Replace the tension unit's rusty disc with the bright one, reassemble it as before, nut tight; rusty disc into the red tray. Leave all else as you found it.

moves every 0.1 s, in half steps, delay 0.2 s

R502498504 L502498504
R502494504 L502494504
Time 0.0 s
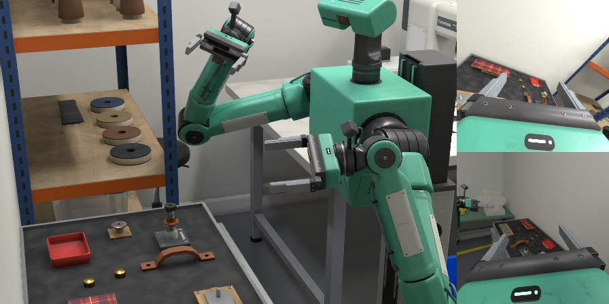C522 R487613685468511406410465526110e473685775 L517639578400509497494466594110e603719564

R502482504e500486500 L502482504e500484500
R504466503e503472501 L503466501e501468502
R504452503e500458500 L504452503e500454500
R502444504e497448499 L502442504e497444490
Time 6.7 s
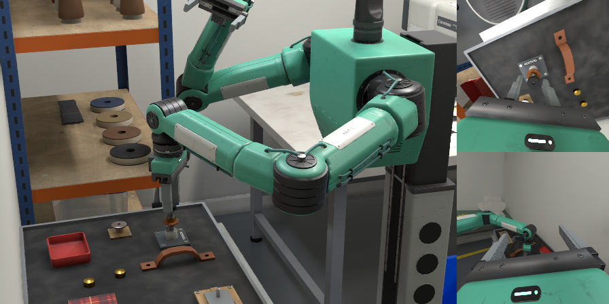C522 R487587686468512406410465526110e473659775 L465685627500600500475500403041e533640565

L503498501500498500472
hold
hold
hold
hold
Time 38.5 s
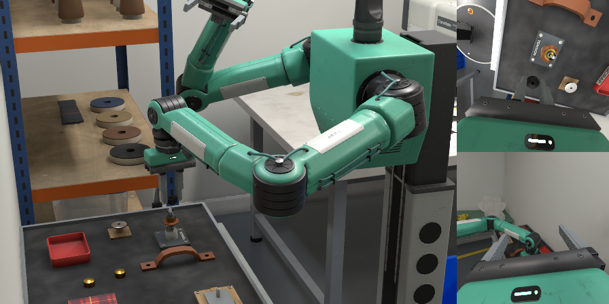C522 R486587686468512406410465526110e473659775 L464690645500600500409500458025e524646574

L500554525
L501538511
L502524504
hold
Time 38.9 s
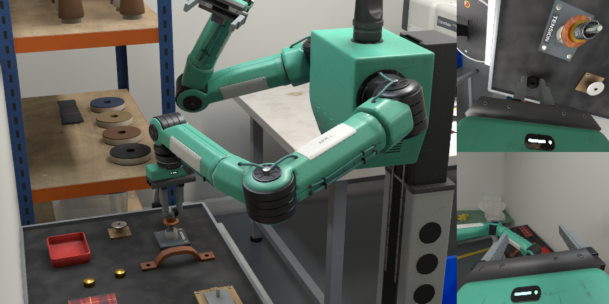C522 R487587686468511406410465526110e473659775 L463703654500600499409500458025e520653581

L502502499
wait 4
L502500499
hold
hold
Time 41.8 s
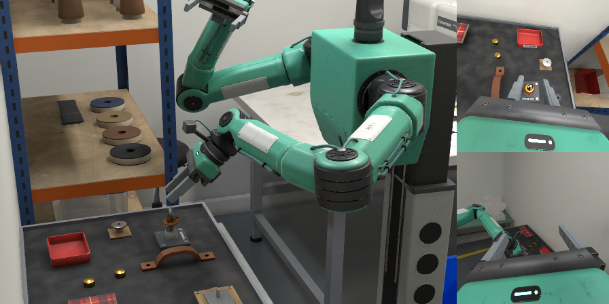C522 R487587685468512406410465526110e473659775 L464678627428568492488499599039e551634553

hold
hold
hold
hold
hold
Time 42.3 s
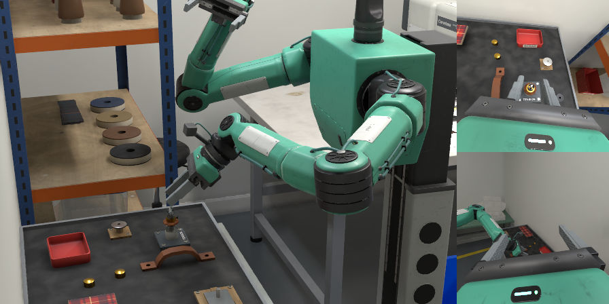C522 R487587685468512406410465526110e473659775 L464679627427568491488500599039e551635552

hold
L501518502
L499538503
L499546503e492518506
L501540502
L501528502
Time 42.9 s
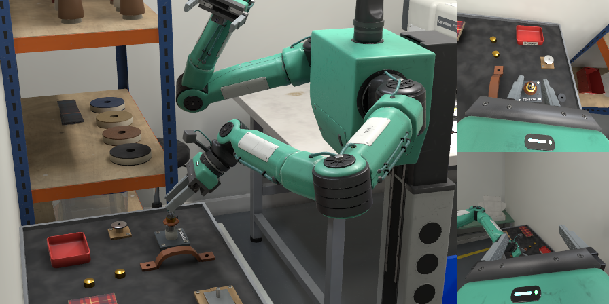C522 R487587685468512406410465526110e473659775 L463684627427568491488500599039e551637553

L502520504
L501510502
hold
L503498501
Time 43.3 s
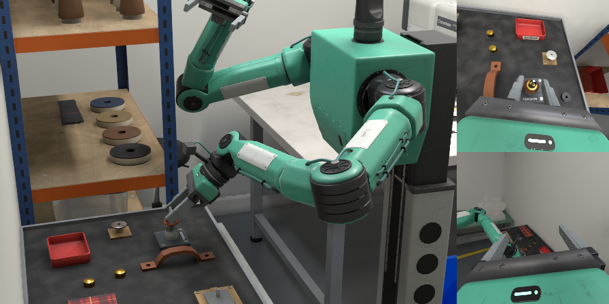C522 R487587685468512406410465526110e473659775 L463690627427568492488500599039e551640553

L504498503500500500473
hold
hold
hold
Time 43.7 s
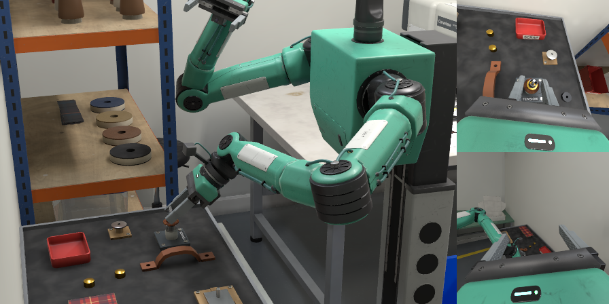C522 R487587685468512406410465526110e473659775 L463691627427568492488500599025e551640553

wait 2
L503478501
L503458501
L503446501
L503448505500502500500
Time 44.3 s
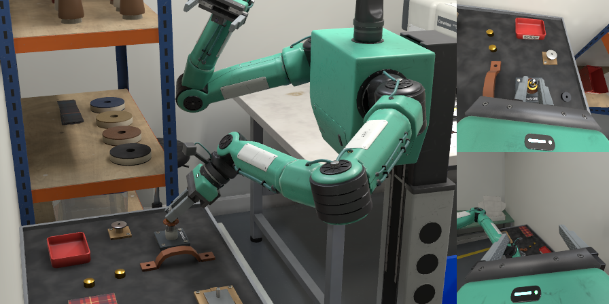C522 R487587685468512406410465526110e473659775 L463689627427568492489500599021e551640553

L514464522498510501500e499480498
L526488540498518501500e496490502
L536526555500526500500e497512504
L541560564500530500500e496530505
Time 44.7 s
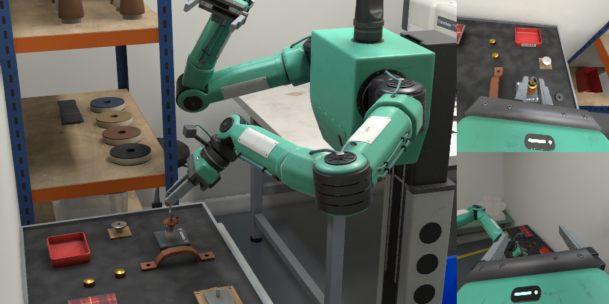C522 R487587685468512406410465526110e473659775 L464680629427568494491500600020e551635553

L541576564500530500500
L535576558500526500500
L526570540500518500500
L515558524500510500500
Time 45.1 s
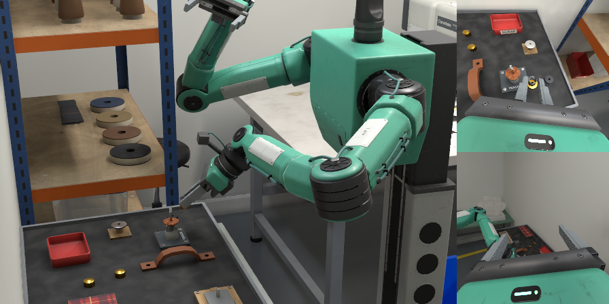C522 R487587685468512406410465526110e473659775 L472690641427568508511501599020e550640553

L507540510e499520503
L504524503e498508501
L501510502
hold
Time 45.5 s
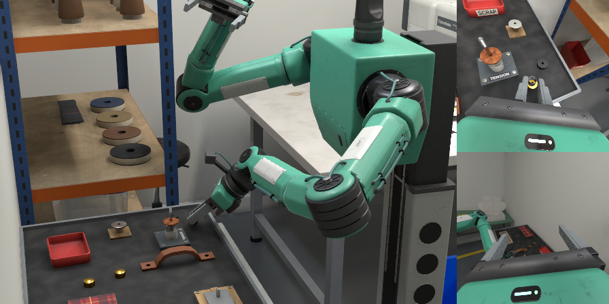C522 R487587685468512406410465526110e473659775 L476703647428568515520501598020e550648555

hold
hold
L503498501500500500518
hold
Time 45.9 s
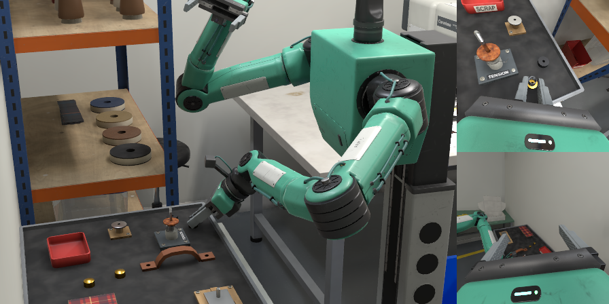C522 R487587685468512406410465526110e473659775 L475704647428568514520501598020e549648555

hold
hold
L500484500
L501458497
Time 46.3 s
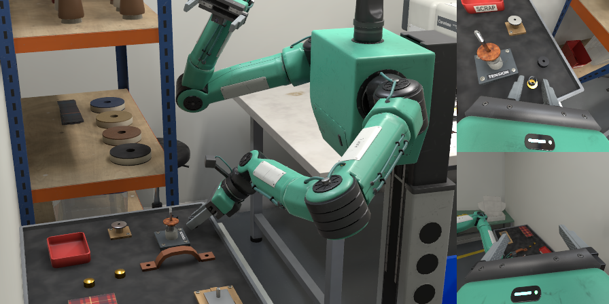C522 R487587685468512406410465526110e473659775 L476704647428568515520501598038e550648555

L493434488501494502504
L481418469501484502500e502454492
L470416448500476500510e503452494
L460424433500468500500e503456494
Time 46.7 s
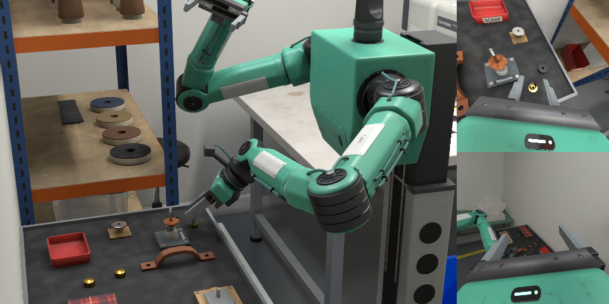C522 R487587685468512406410465526110e473659775 L474695645427568513517500599038e550645554

L460454433499466503514e499478498
L464496440499470503500e496500502
L477530460499480503500
L490544481
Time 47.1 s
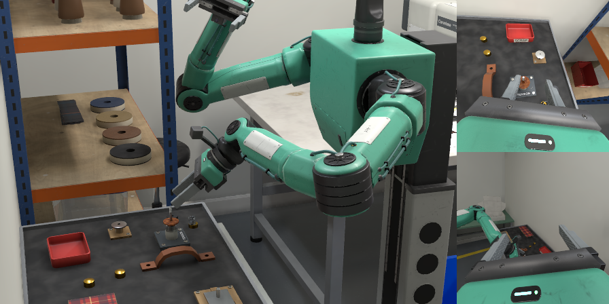C522 R487587686468512406410465526110e473659775 L466682631426567496495500600052e551636553

L498540496500498500500
L502530504
L502518504
hold
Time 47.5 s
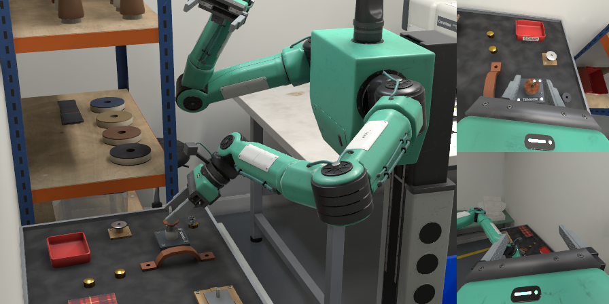C522 R487587685468512406410465526110e473659775 L463691627426567492489500599052e551640553

hold
L504498503500500500470
hold
hold
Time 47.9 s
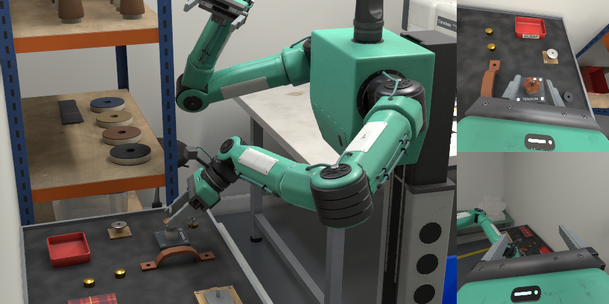C522 R487587685468512406410465526110e473659775 L463693627426567492489500599052e551642553

hold
hold
hold
L501478502
L501458502e497478499
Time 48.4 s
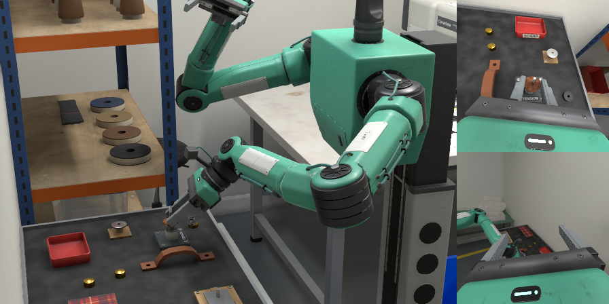C522 R487587685468512406410465526110e473659775 L463693627426567492489500599032e551642553

L501446502e497472499
L498448501e497470499
L483452498e494478501
L462460493499498503500e485484506
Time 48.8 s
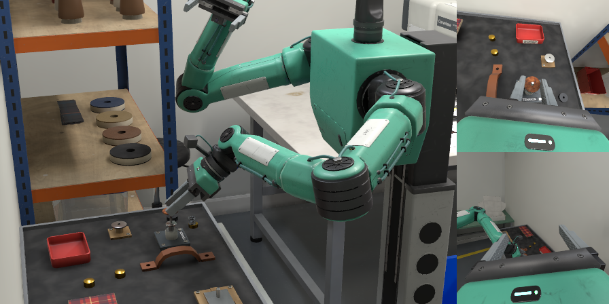C522 R487587685468512406410465526110e473659775 L463685627426567492489500599032e551638553

L433486486499494503500e468498517
L413510481499494503500e459508524
L405526478501494502500e454514529
L404526476499494503500e456516528
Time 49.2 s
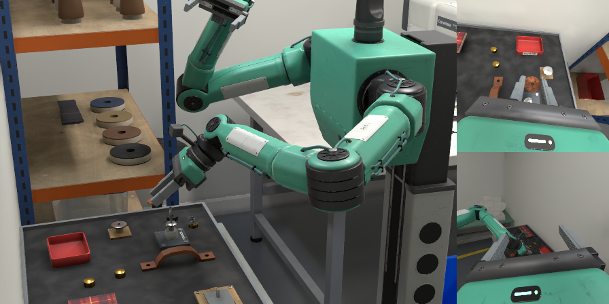C522 R487587685468512406410465526110e473659775 L453679625426566489486500599032e548635554

L404526476499494503500e453514532
L402524477499494503500e448516539
L402526477499494503500e447514542
L405528478499494503500
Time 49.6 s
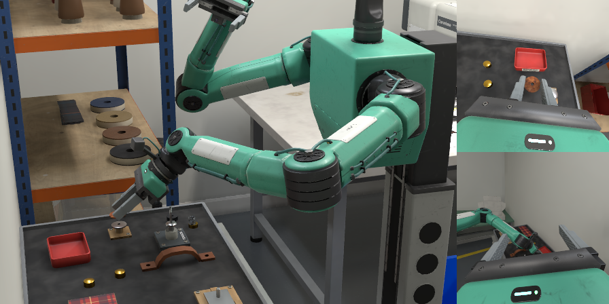C522 R487587685468512406410465526110e473659775 L432685619426565486482500598032e538637560

L414524480500494504500
L430522483
L456524489501496502500
L481522494
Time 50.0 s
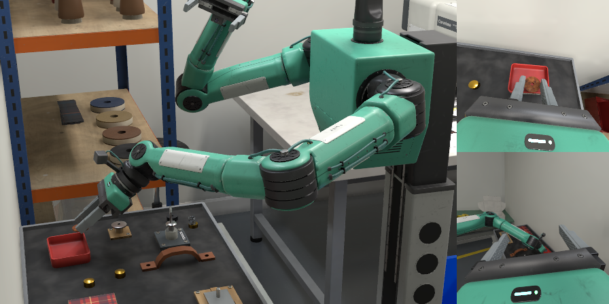C522 R486587686468512406410465526110e473659775 L412691615425564483478500598032e528640569

L496514497
hold
hold
hold
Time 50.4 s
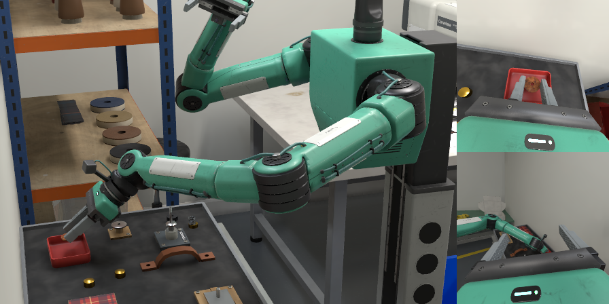C522 R487587686468512406410465526110e473659775 L408695613425564482476500597032e525643572

L501520502
L501538502e494516510
L503540501
L502526499498500501510
L503514501
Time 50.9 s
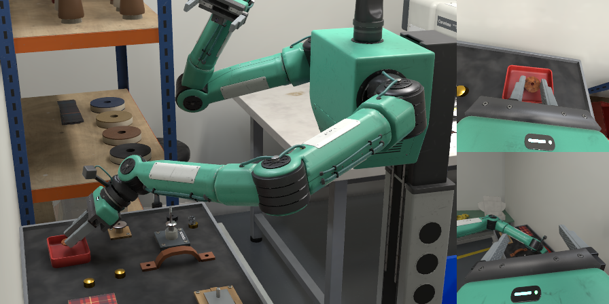C522 R487587686468512406410465526110e473659775 L408700614425564482477500597032e525645573

L503502501500500500500
hold
hold
hold
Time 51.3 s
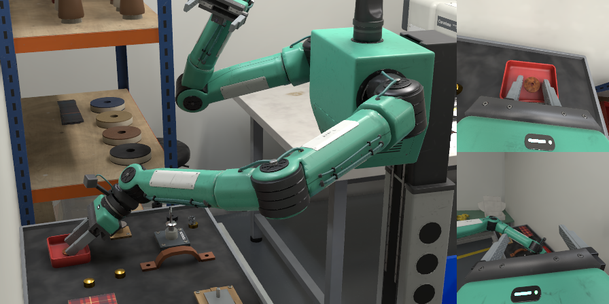C522 R487587686468512406410465526110e473659775 L408704614425564482477500597042e525647574

hold
L507470505
L515444515501504497503
L538434537501510493500
L560442557501514488504e509458484
L575454573501518486500e509464486
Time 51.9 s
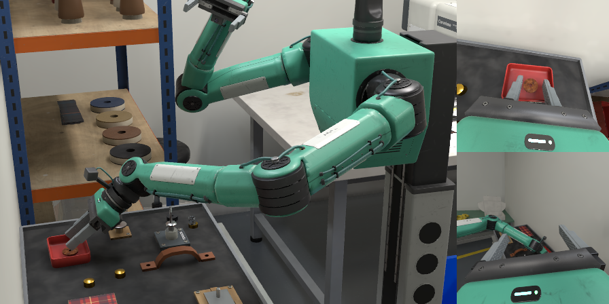C522 R486587685468512406410465526110e473659775 L409698615425564483478500597045e525644572

L580468578503518485503e508470489
L575486573503518485500
L564500561501516486500
L540512537500510491500
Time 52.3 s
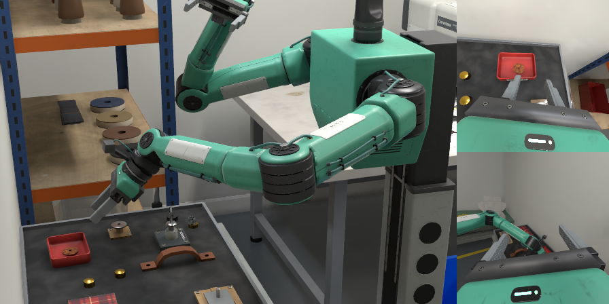C522 R487587686468511406410465526110e473659775 L423688628430571492489500599052e528637569

L518520517
L506518506
L502508504
hold
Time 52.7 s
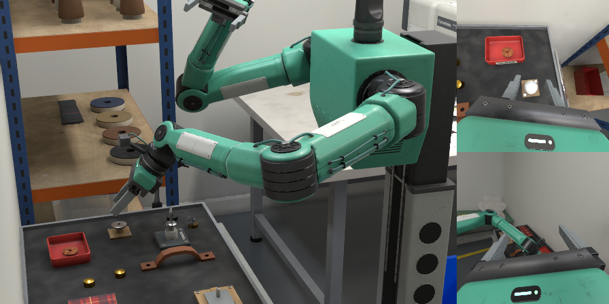C522 R487587686468511406410465526110e473659775 L431690637435576497496500600052e528637569

hold
L503498501
hold
hold
hold
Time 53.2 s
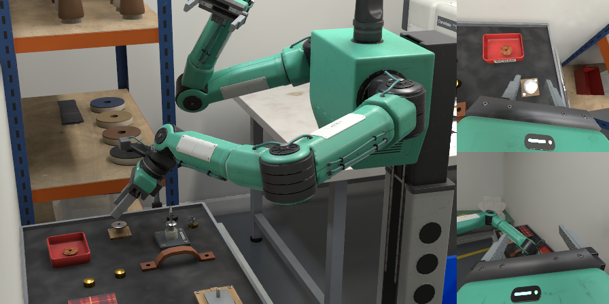C522 R487587686468512406410465526110e473659775 L431692637435576498496500600052e528638569

L502514499
L500530500
L501536502
L501528502
L501520502
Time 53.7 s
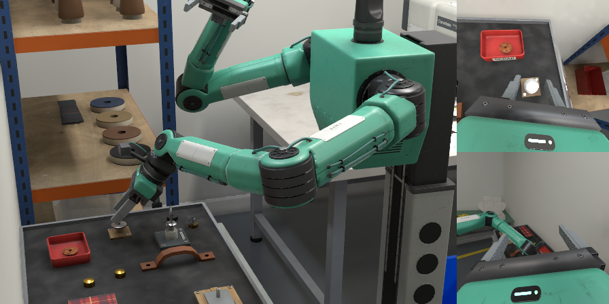C522 R487587686468512406410465526110e473659775 L431696637435576497496500600052e528639569

L501514502
L503506501
L503502501
hold
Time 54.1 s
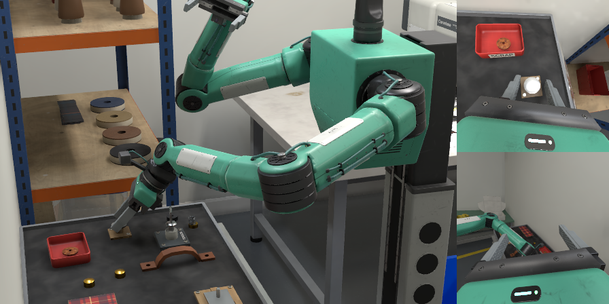C522 R487587686468512406410465526110e473659775 L431700637435576498497500600052e528642570

L501498502500500500470
hold
hold
hold
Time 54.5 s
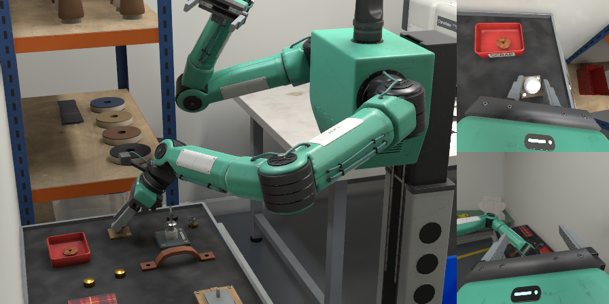C522 R487587686468512406410465526110e473659775 L431701637435576498497500600034e528643570

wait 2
L511474499e501484497
L522452495e508470489
L547440486500498500500
L572444478500494500500
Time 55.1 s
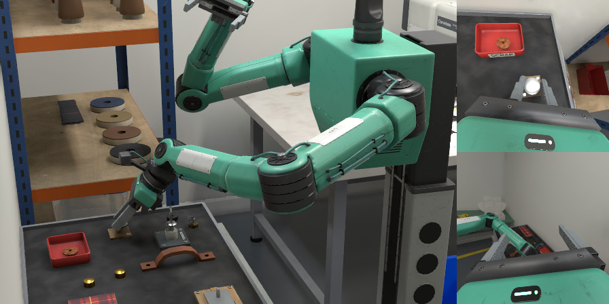C522 R487587686468512406410465526110e473659775 L432699637435576498497500600032e528642569

L586446475500494500500
L590450473499494498500
L586456475499494498500e553478463
L578462477499494498500e550478467
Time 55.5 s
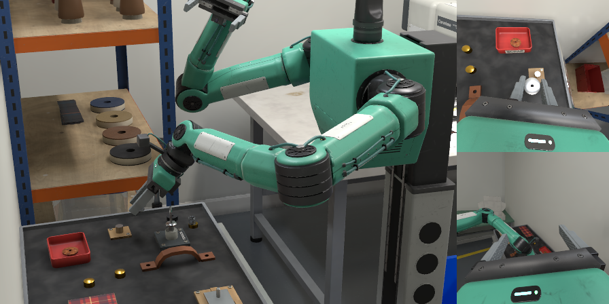C522 R487587686468511406410465526110e473659775 L444687633434575496494500600032e536636562

L560476481500494500500e538484478
L542494489
L520506496
L506512499
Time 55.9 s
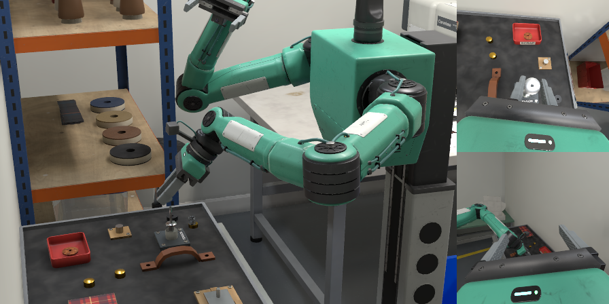C522 R487587685468512406410465526110e473659775 L460680628435576493489500599032e547631555

L501510502
hold
hold
hold
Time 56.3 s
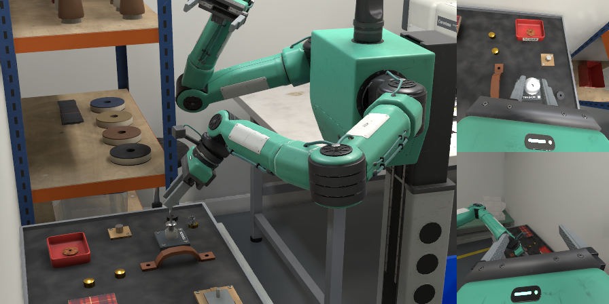C522 R487587685468512406410465526110e473659775 L462682627435576493489500599032e549632554

L503500501
L501502502
L501504502
L501506502
L503508501499500503500
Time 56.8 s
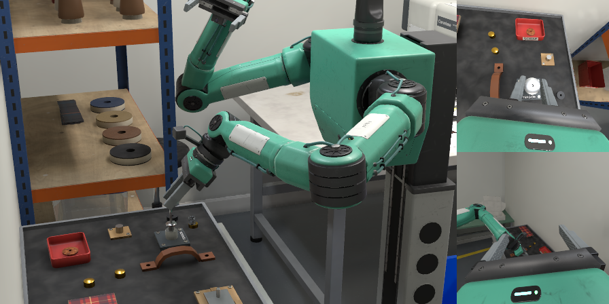C522 R487587685468512406410465526110e473659775 L463682627435576493489500599032e549633554

L503506501498500510500
L503506501498500513500
L504508503
L504508503500500504500
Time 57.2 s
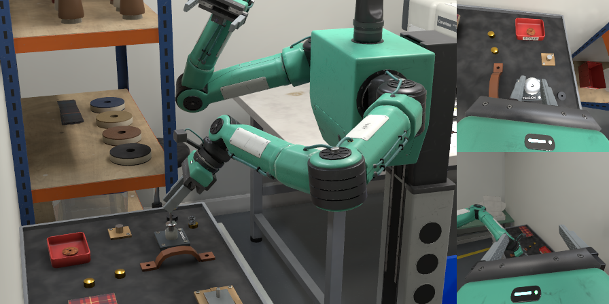C522 R487587685468512406410465526110e473659775 L462684627433574492489500599032e549634554

L504508503
L504508503
L504508503
L504508503501500497500
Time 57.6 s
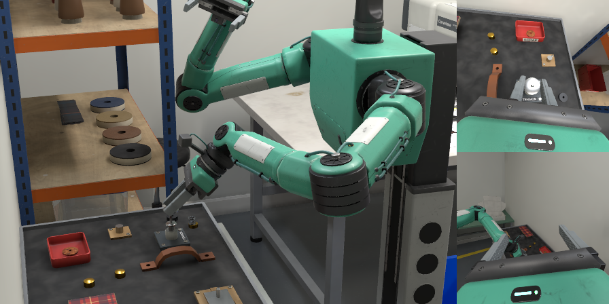C522 R487587685468512406410465526110e473659775 L463686627430571492489500599032e550636553

L504508503501500493500
L502508504500500491500
L502510504501500493500
L502510504501500493500
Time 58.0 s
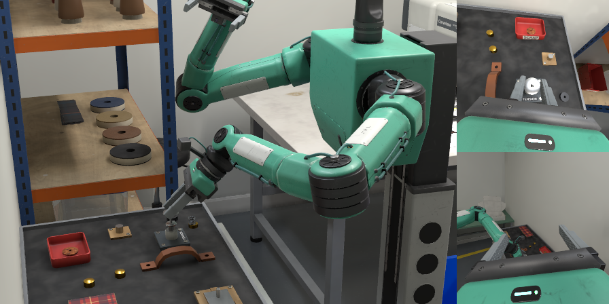C522 R487587685468512406410465526110e473659775 L463688627431572492489500599032e550637553

L503508501
L503506501
L503508501
L501508502
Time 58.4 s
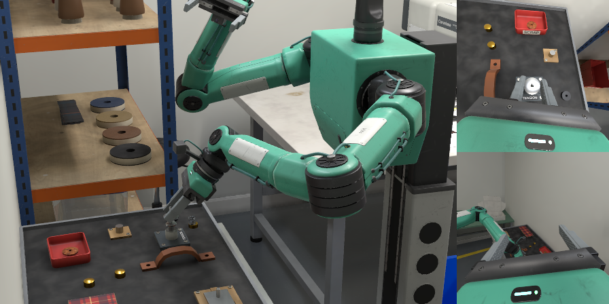C522 R487587685468512406410465526110e473659775 L462691627435575492489500599032e548637554

L501508502
L501508502
hold
hold
